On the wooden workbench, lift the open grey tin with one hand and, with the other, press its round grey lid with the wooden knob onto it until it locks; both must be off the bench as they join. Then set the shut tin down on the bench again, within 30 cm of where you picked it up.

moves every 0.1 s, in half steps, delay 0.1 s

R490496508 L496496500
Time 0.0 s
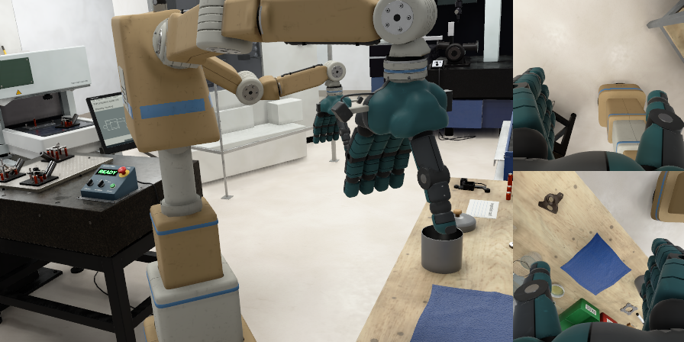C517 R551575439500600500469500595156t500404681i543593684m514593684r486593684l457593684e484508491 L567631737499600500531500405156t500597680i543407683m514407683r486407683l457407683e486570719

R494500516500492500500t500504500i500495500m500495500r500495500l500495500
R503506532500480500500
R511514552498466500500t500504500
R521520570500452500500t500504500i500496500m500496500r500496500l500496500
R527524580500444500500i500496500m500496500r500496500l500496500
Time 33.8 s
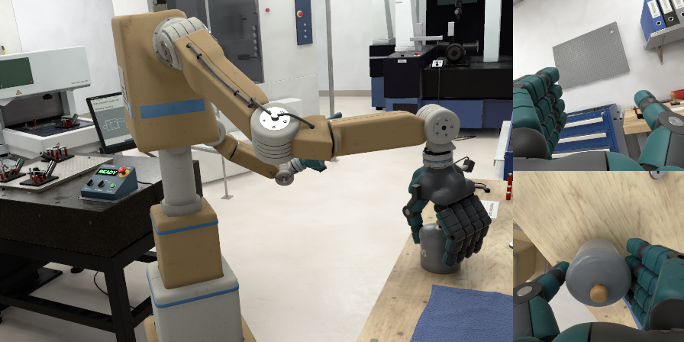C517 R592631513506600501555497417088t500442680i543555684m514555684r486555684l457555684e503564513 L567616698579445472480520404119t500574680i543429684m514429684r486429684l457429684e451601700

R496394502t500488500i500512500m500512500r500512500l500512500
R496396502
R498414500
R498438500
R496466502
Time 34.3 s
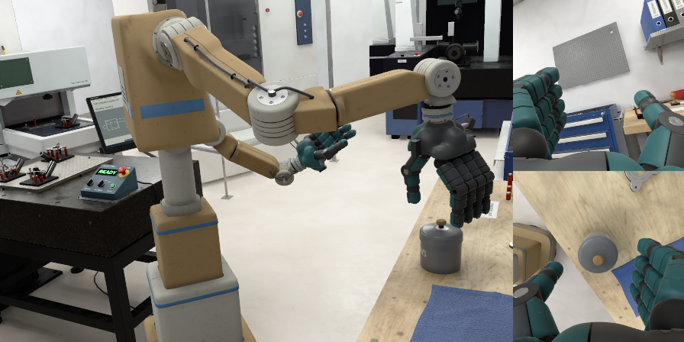C517 R592607513507600500555497416118t500427680i543571684m514571684r486571684l457571684e504552506 L567616698579445472480520404119t500574680i543429684m514429684r486429684l457429684e451601700

R496486502
hold
hold
hold
hold
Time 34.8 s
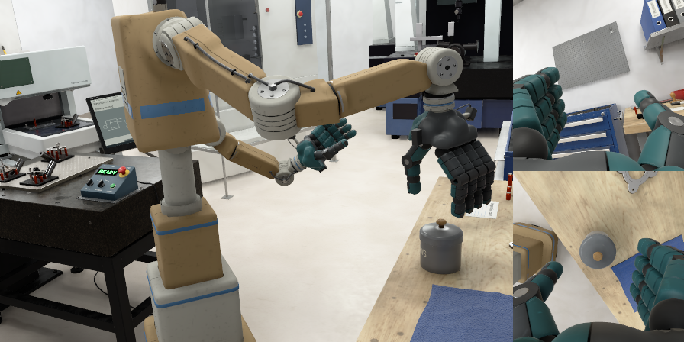C517 R592603513506600501555497416119t500426680i543571684m514571684r486571684l457571684e505550506 L567616698579445472480520404119t500574680i543429684m514429684r486429684l457429684e451601700

hold
hold
hold
hold
hold
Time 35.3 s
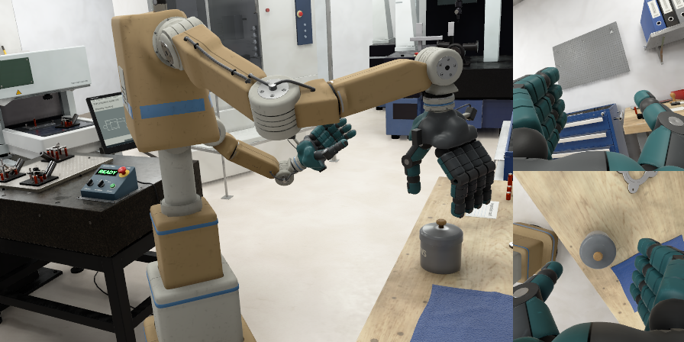C517 R592603513506600501555497416119t500426680i543571684m514571684r486571684l457571684e505550506 L567616698579445472480520404119t500574680i543429684m514429684r486429684l457429684e451601700

hold
hold
hold
hold
hold
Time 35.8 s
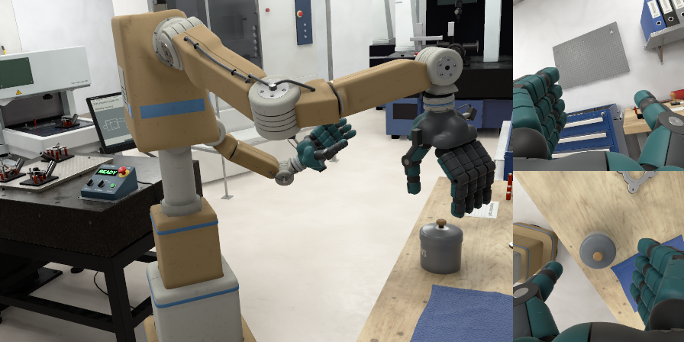C517 R592603513506600501555497416119t500426680i543571684m514571684r486571684l457571684e505550506 L567616698579445472480520404119t500574680i543429684m514429684r486429684l457429684e451601700

done
